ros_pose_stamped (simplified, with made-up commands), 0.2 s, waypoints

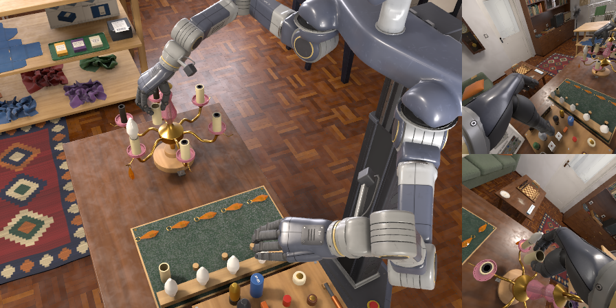R 528 -326 293, 0 0 -100, 100 -9 0, 21, tips 15 29 124, 24 64 125, 7 66 125, -10 43 56, -22 42 51. L 486 309 432, -7 -41 -91, -85 50 -16, 96, tips 15 12 123, 21 -106 124, 4 -106 125, -13 -107 122, -28 -104 102. Base. Camera 830 738 1217, -32 -62 -72, -89 45 0
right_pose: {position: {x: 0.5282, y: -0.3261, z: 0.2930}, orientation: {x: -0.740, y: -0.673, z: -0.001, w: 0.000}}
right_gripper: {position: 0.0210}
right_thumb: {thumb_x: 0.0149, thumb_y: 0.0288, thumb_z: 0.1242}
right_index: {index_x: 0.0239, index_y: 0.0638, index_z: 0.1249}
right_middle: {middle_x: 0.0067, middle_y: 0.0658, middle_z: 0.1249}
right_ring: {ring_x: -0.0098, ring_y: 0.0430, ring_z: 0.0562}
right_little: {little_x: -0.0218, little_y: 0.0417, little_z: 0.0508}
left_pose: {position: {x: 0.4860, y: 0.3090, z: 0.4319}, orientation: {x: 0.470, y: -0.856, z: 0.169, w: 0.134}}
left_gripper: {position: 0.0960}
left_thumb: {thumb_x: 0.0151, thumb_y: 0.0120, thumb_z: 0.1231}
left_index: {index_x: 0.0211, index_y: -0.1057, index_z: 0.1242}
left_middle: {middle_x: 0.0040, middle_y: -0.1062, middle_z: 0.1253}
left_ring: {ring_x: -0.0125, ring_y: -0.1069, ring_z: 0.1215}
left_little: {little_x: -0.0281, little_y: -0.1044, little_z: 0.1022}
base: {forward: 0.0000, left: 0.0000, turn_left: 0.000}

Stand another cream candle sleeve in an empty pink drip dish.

right_pose: {position: {x: 0.5474, y: -0.3748, z: 0.2933}, orientation: {x: -0.748, y: -0.663, z: 0.004, w: -0.001}}
right_gripper: {position: 0.0056}
right_thumb: {thumb_x: 0.0159, thumb_y: 0.0408, thumb_z: 0.1212}
right_index: {index_x: 0.0229, index_y: 0.0598, index_z: 0.1239}
right_middle: {middle_x: 0.0065, middle_y: 0.0606, middle_z: 0.1230}
right_ring: {ring_x: -0.0101, ring_y: 0.0425, ring_z: 0.0560}
right_little: {little_x: -0.0211, little_y: 0.0408, little_z: 0.0512}
left_pose: {position: {x: 0.4861, y: 0.3092, z: 0.4323}, orientation: {x: 0.470, y: -0.856, z: 0.169, w: 0.134}}
base: {forward: -0.0002, left: 0.0001, turn_left: 0.000}
